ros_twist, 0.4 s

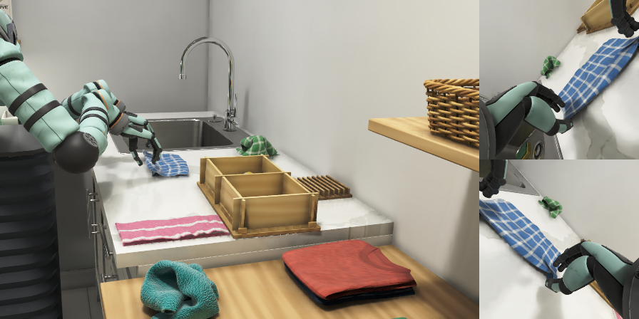R 403 -67 45, 17 -1 -98, 98 -7 17, 24, tips 13 21 104, 18 58 106, 3 58 105. L 419 116 44, 17 -2 -98, -98 10 -18, 25, tips 13 -20 104, 18 -57 105, 3 -58 105. Base. Camera 167 -1450 443, 33 90 -27, 94 -34 3

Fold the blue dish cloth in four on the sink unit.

right_twist: {linear: {x: -0.006, y: 0.001, z: 0.012}, angular: {x: 0.03, y: 0.26, z: 0.00}}
right_gripper: {position: 0.024}
right_thumb: {thumb_x: 0.000, thumb_y: 0.000, thumb_z: 0.000}
right_index: {index_x: 0.000, index_y: 0.000, index_z: 0.000}
right_middle: {middle_x: 0.000, middle_y: 0.000, middle_z: 0.000}
left_twist: {linear: {x: -0.007, y: 0.001, z: 0.011}, angular: {x: 0.03, y: 0.27, z: 0.00}}
left_gripper: {position: 0.025}
left_thumb: {thumb_x: 0.000, thumb_y: 0.000, thumb_z: 0.000}
left_index: {index_x: 0.000, index_y: 0.000, index_z: 0.000}
left_middle: {middle_x: 0.000, middle_y: 0.000, middle_z: 0.000}
cmd_vel: {linear: {x: 0.000, y: 0.000}, angular: {z: 0.000}}
